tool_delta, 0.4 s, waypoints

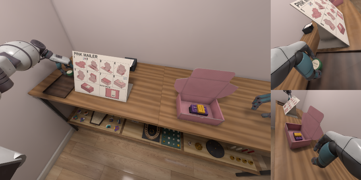R 654 485 280, -17 98 11, -49 -18 85, 28, tips 21 34 153, 30 82 155, 6 82 155. L -555 574 704, 0 100 0, -94 0 -33, 30, tips 21 -23 153, 22 -91 154, 9 -55 79. Base. Head 14 49. Camera 636, 0 75 66, 100 0 0

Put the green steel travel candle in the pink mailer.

R501499501500500500501t500499500i500500500m500501500 L541508450501500478485t500488498i501511498m500500500 B500500500
